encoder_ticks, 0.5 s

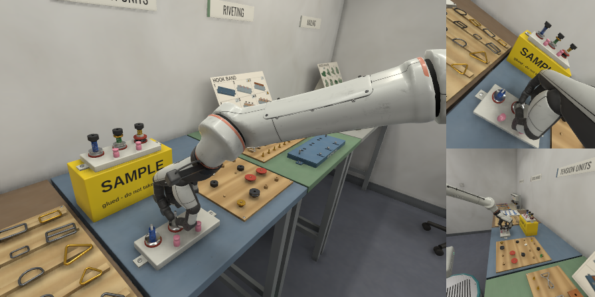R joints 1 6 107 -23 39 14, 654 -18 21, -4 5 -100, 96 -28 -5, 4, tips 25 47 155, 26 81 157, 9 63 92, -14 59 83, -31 58 75. Torso joints 334. Camera 369 363 441, 37 -83 -42, -90 -43 5
2065,2117,3267,1790,2492,2209,4,25,47,155,26,81,157,9,63,92,-14,59,83,-31,58,75,334

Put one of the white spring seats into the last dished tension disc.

2064,2117,3267,1789,2493,2211,12,24,41,155,25,90,157,9,63,94,-14,58,85,-30,57,77,334
